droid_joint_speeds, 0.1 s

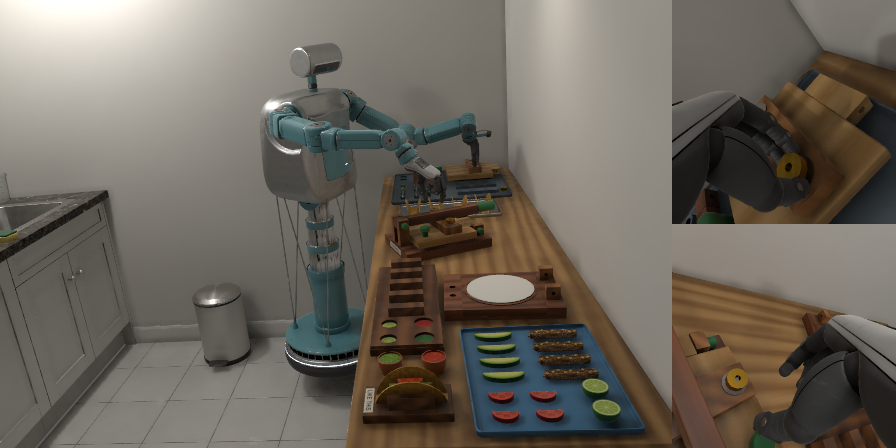R joints 89 35 -82 41 -102 52 -155, 703 -375 186, 4 16 -99, 97 -25 -1, 28, tips 14 17 124, 15 77 125, 6 43 74. L joints 54 15 1 55 -29 -105 85, 546 476 86, -1 0 -100, 27 -96 0, 22, tips 15 -27 124, 24 -64 125, 7 -64 125. Torso joints 367. Base. Camera 1432 -2074 734, -52 80 -31, 85 51 -11

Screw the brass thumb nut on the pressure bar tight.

[0.00, 0.01, -0.01, 0.03, -0.01, 0.00, 0.02, 0.71, 0.000, 0.000, 0.000, 0.000, 0.000, 0.000, 0.000, 0.000, 0.000, -0.81, 0.41, -0.09, 1.34, 0.90, 0.56, -1.60, 0.92, 0.000, 0.000, 0.000, 0.000, 0.000, 0.000, 0.000, 0.000, 0.000, 0.001, 0.000, 0.000, 0.00]
